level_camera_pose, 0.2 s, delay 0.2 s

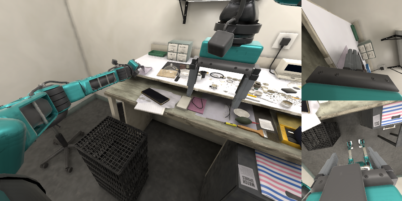R 150 169 251, 0 100 0, 88 0 -48, 94. L -78 277 741, 33 15 93, 57 -82 -7, 2. Camera 1218, 0 59 81, 100 0 0
R538542313500600500588500452094 L480569435533515593557418493002

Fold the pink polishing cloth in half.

L477573436530515594557418495005
